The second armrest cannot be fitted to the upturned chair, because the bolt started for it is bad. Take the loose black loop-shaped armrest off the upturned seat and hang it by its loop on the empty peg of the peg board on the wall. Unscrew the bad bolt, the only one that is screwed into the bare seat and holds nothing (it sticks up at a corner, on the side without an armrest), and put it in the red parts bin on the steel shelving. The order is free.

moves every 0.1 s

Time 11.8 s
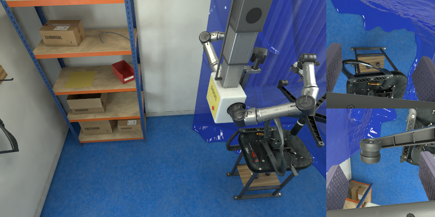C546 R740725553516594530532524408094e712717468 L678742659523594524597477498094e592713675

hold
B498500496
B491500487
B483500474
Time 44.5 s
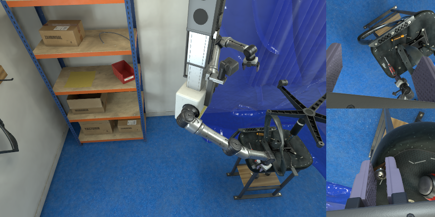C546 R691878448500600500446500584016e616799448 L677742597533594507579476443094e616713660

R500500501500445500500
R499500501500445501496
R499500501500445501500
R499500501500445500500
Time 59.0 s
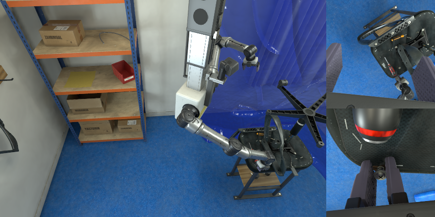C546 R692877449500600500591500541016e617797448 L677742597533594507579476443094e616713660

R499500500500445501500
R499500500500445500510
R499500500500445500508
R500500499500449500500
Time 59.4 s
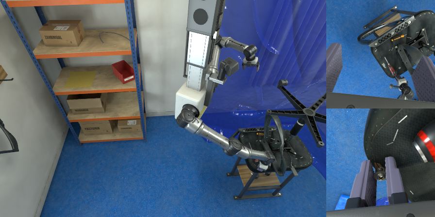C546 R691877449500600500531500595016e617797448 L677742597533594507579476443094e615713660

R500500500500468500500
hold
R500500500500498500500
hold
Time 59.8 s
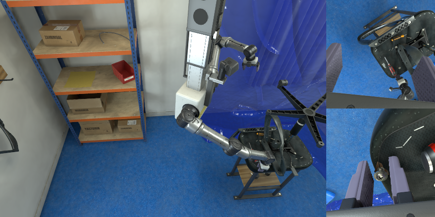C546 R691878449500600500512500599024e617797448 L677742597533594507579476443094e616713660

hold
hold
R500500500500523500500
R500500500500547500500
R500500500500555500500
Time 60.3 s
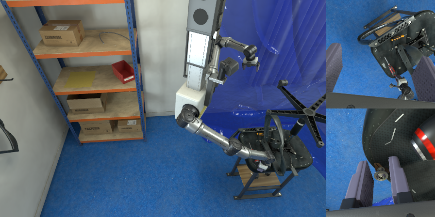C546 R691878449500600500554500584024e617797448 L677742597533594507579476443094e616713660

R500500500500555500500
R500500500500555500500
R500500500500555500500
R500500500500554500500
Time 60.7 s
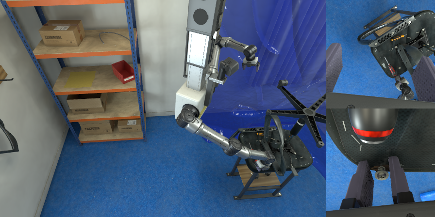C546 R691878449500600500599500516024e617797448 L677742597533594507579476443094e616713660

R500500500500554500500
R500500500500555500500
R500500500500555500500
R500500500500555500500
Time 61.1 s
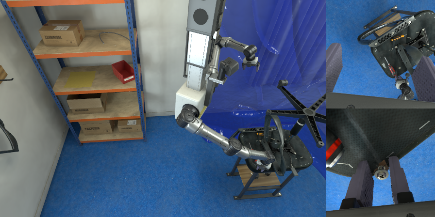C546 R691878449500600500585500447024e617798448 L677742597533594507579476443094e616713660

R500500500500555500500
R500500500500555500500
R500500500500555500500
R500500500500555500500
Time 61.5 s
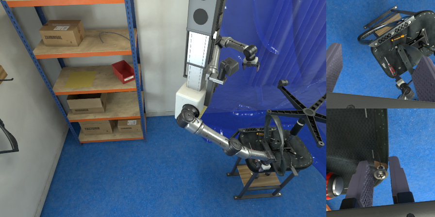C546 R691877449500600500508500400024e617798448 L677742597533594507579476443094e616713660

R500500500500555500500
R500500500500555500500
R499500500500555500500
R499500500500555500500
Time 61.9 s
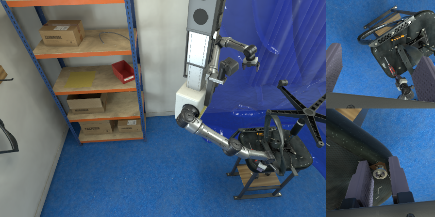C546 R691877449500600500431500427024e616798447 L677742597533594507579476443094e616713660

R500500500500555500500
R500501500500555500500
R500500500500554500500
R500500500500554500500
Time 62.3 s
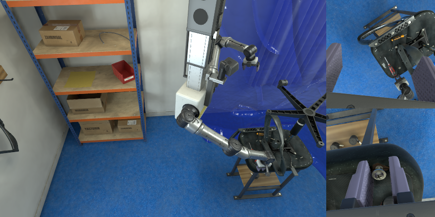C546 R691878449500600500400500501024e616798447 L677742597533594507579476443094e616713660

R500500499500555500500
R500500500500555500500
R500500500500555500489
R500500500500555500500
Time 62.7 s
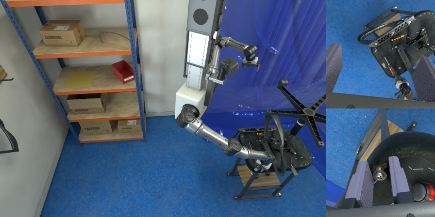C546 R691878449500600500434500575024e616798448 L677742597533594507579476443094e616713660

R500500500500547500500
R500500500500509500500
R500500501501468500500
R500500501501448500500
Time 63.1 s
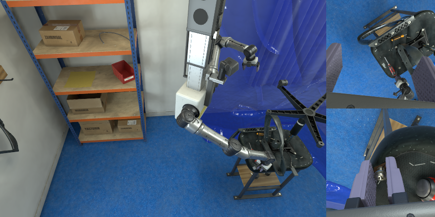C546 R691878448500600500438500578017e616799448 L677742597533594507579476443094e616713660

R499500501500444500495
R499500501500444500500
R499500501500445501500
R499501501500445500500
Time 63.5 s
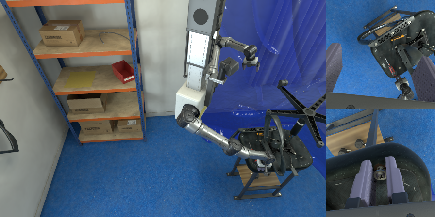C546 R692877449500600500400500496017e617798448 L677741597533594507579476443094e616713660

R499501501500445500506
R499501500500445500506
R499501500500445500500
R499500500500445500500
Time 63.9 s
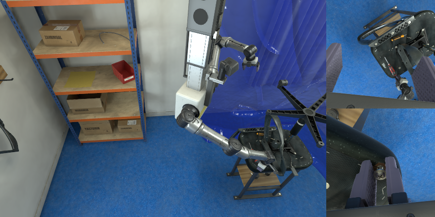C546 R691878449500600500436500423016e617798448 L677742597533594507579476443094e616713660

R499500500500445500500
R500500500500445500500
R500500500500445500500
R500500500500445500500
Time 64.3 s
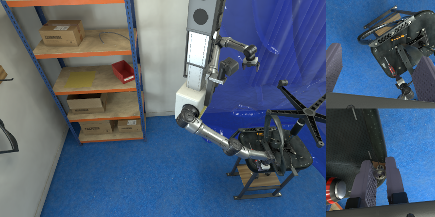C546 R691878449500600500514500401016e617798448 L677742597533594507579476443094e616713660

R500500500500445500500
R500500501500445500500
R500500501501445500500
R500500501501445500500
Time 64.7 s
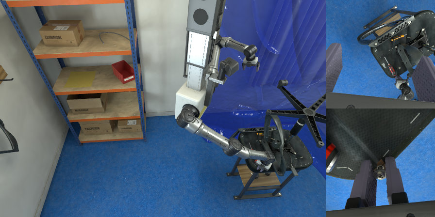C546 R691877448500600500582500443016e617798448 L677742597533594507579476443094e616713660

R499500501500445500500
R499500501500445500500
R499501501500445501500
R499501500500445500500
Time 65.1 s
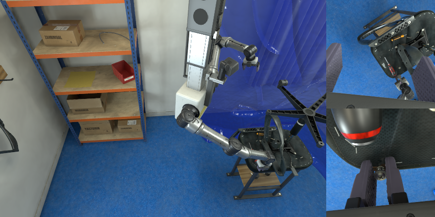C546 R692877449500600500597500523016e617798448 L677741597533594507579476443094e616713660

R499501500500445500500
R499500499500445500500
R499500500500445500510
R499500500500445500508
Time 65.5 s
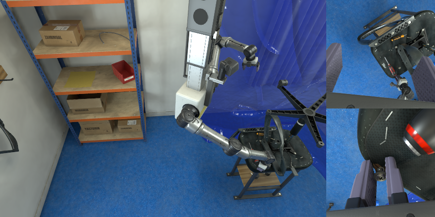C546 R691878449500600501558500582016e617798448 L677742597533594507579476443094e615713660

R500500499499448500500
R500500499499468500500
R501500500500489500500
R500500500
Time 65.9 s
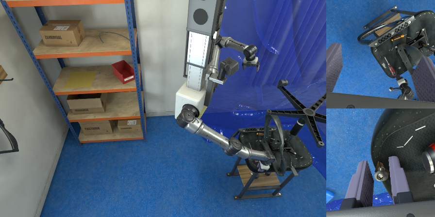C546 R691878449500600500511500599024e617797448 L677742597533594507579476443094e616713660

hold
R500500500
hold
hold
hold
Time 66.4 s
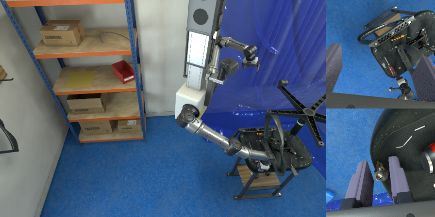C546 R691878449500600500512500599024e617797448 L677742597533594507579476443094e616713660

R500500500500523500500
R500500500500546500500
R500500500500554500500
R500500500500555500500
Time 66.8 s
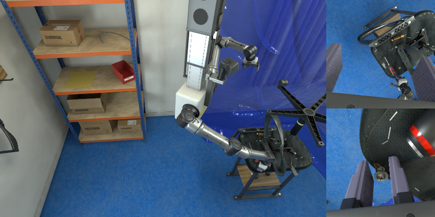C546 R691878449500600500561500579024e617798448 L677742597533594507579476443094e616713660

R500500500500555500500
R500500500500555500500
R500500500500555500500
R500500500500555500500
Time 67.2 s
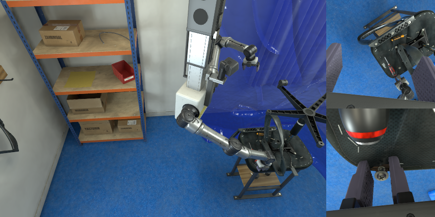C546 R691878449500600500600500508024e617798448 L677742597533594507579476443094e616713660

R500500500500555500500
R500500500500555500500
R500500500500555500500
R500500500500555500500
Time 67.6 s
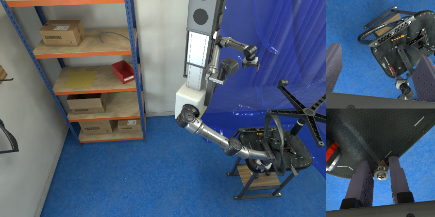C546 R691878449500600500573500431024e617798448 L677742597533594507579476443094e616713660

R500500500500555500500
R500500500500555500500
R499500500500555500500
R499500500500555500500
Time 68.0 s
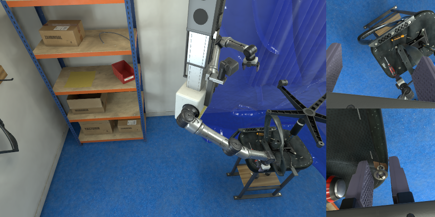C546 R691877449500600500498500400024e616798447 L677742597533594507579476443094e616713660

R500500500500555500500
R500500500500555500500
R500500500500555500500
R500500499500555501500
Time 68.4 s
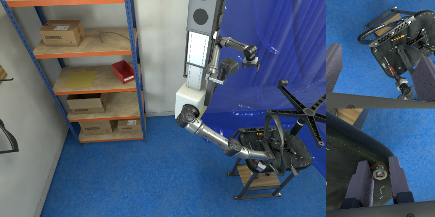C546 R691877449500600500425500434024e616798447 L677742597533594507579476443094e616713660

R500500500500555501500
R500500501500555500500
R500501500500554500500
R500501499500554500500
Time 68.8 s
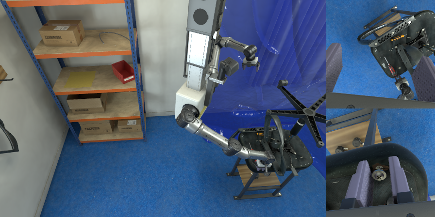C546 R691878449500600500401500511024e616799448 L677742597533594507579476443094e616713660

R500500501500555500500
R500499501500555500489
R500499500500555500500
R500500499500548500500
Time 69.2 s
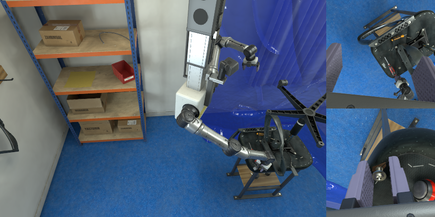C546 R691877449500600500441500581024e616799447 L677742597533594507579476443094e616713660

R500500500500509500500
R500500500500467500500
R500500501500448500500
R500500501500445500500
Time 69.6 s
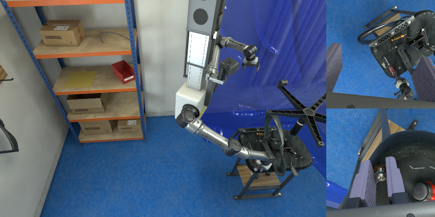C546 R691878448500600500422500563017e616799448 L677742597533594507579476443094e616713660

R499500502500445500495
R499500502500445500500
R499500501500445500500
R499500501500445500500
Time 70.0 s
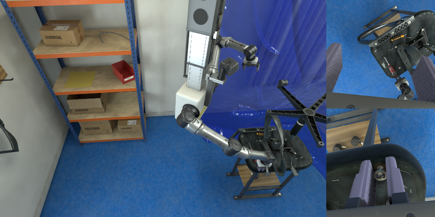C546 R692877449500600500401500485017e616798448 L677741597533594507579476443094e616713660

R499501500500445500500
R499501500500445501500
R499501500499445500500
R499500500500445500500
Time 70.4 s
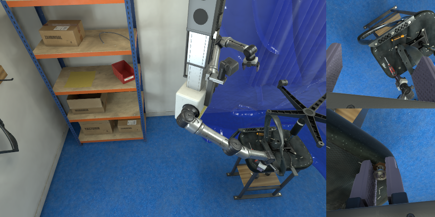C546 R691877449500600500445500417016e616798448 L677742597533594507579476443094e616713660

R499500500500445500500
R500500500500445500500
R500500500500445500500
R501500500500445500500
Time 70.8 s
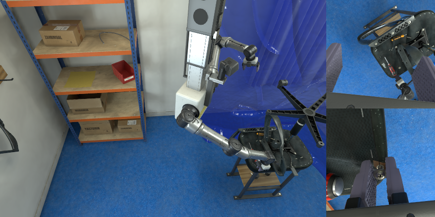C546 R691877449500600500524500403016e616798448 L677742597533594507579476443094e616713660

R500500501500445500500
R500500501500445500500
R500501501501445500500
R499501501501445501500
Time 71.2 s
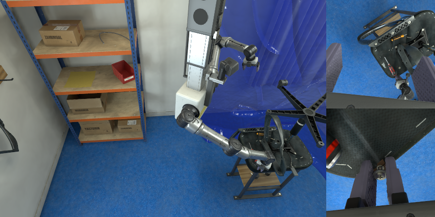C546 R691877448500600500588500453016e617798448 L677742597533594507579476443094e616713660

R499501501500445500507
R499500501500445500506
R499500500500445500500
R499500500500444500500
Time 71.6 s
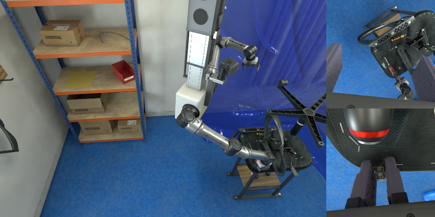C546 R692877449500600500597500523016e617798448 L677742597533594507579476443094e615713660

R499500499500445500500
R499501499500445500510
R500501499499445500508
R500500500499449500500
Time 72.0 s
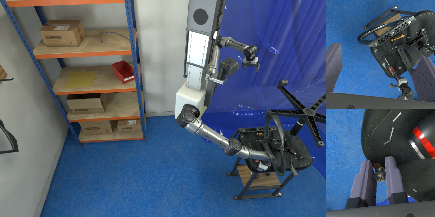C546 R691878449500600500539500592020e617798448 L677742597533594507579476443094e616713660

R500500500500468500500
R500500500
R500500500500498500500
hold
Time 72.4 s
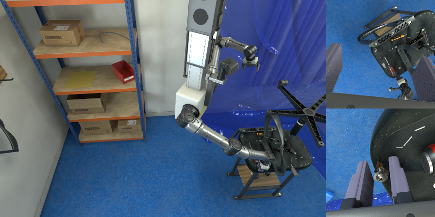C546 R691878449500600500511500599024e617798448 L677742597533594507579476443094e616713660

hold
hold
R500500500500524500500
R500500500500547500500
R500500500500554500500
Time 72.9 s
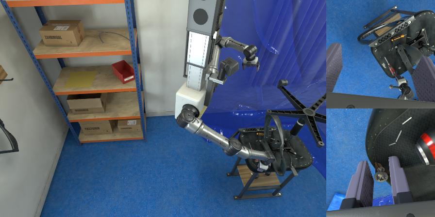C546 R691878449500600500535500594024e617798448 L677742597533594507579476443094e616713660

R500500500500554500500
R500500500500555500500
R500500500500556500500
R500500500500555500500
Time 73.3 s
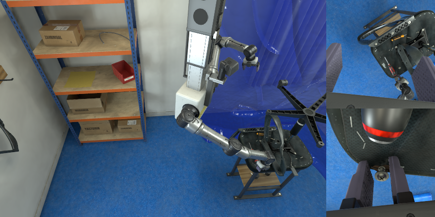C546 R691878449500600500596500528024e617798448 L677742597533594507579476443094e616713660

R500500500500555500500
R500500500500555500500
R500500500500555500500
R500500501500555500500
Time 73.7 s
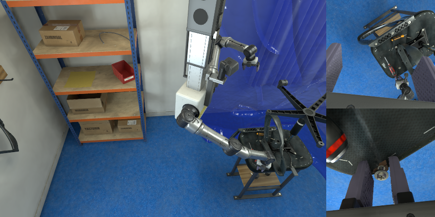C546 R691878449500600500585500448024e617798448 L677742597533594507579476443094e616713660

R500500501500555500500
R500500500500555500500
R500500499500555500500
R500500500500555500500
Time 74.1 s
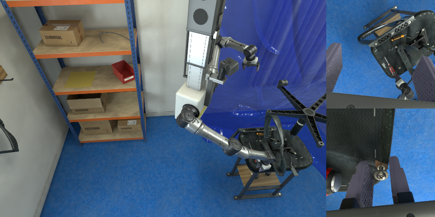C546 R691877449500600500529500404024e617798448 L677742597533594507579476443094e616713660

R500500500500555500500
R500500500500555500500
R500500500500555500500
R500500500500555500500
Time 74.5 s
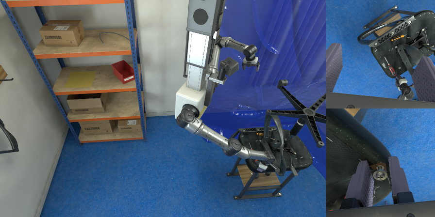C546 R691877449500600500440500420024e616798448 L677742597533594507579476443094e616713660

R499500500500554500500
R499500500500555500500
R500500499500555500500
R500500500500555501500
